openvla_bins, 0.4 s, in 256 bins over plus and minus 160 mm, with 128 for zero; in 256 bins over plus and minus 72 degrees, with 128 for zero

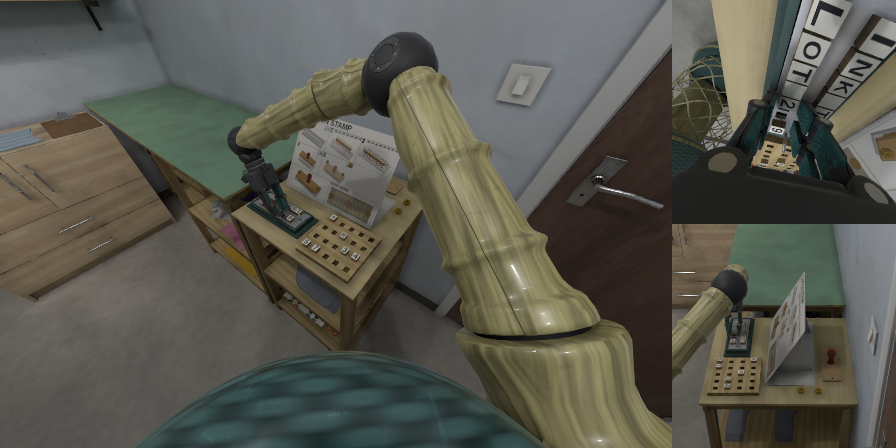R -196 -55 770, 34 82 47, 61 -57 55, 29. Head -5 46. Camera 566, 0 -70 -71

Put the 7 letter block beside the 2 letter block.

129 114 112 128 128 128 67 128 128
